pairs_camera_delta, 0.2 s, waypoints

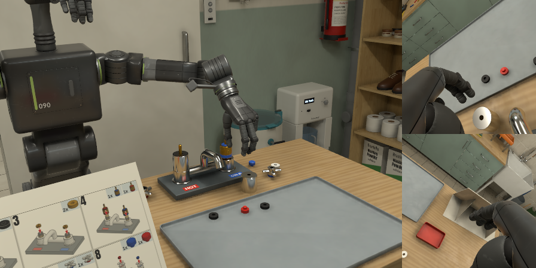R -280 -276 965, 3 94 34, 47 29 -84, 96, tips 15 -12 123, 21 106 124, 4 106 125, -13 107 122, -28 104 102. L 101 34 1128, 4 94 34, -58 -25 77, 54, tips 15 -12 124, 24 -81 126, 6 -81 125, -10 -40 66, -21 -39 59. Camera 1402, -4 -94 -34

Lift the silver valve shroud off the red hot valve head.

R: position x=+0 y=+0 z=+0 rotation rx=-0.1 ry=+0.1 rz=+0.0 | L: position x=-51 y=-9 z=+7 rotation rx=+0.6 ry=+3.5 rz=+1.6 grip=+1 thumb thumb_x=+0 thumb_y=+0 thumb_z=+0 index index_x=+0 index_y=+0 index_z=+0 middle middle_x=+0 middle_y=+0 middle_z=+0 ring ring_x=+0 ring_y=+0 ring_z=+0 little little_x=+0 little_y=+0 little_z=+0
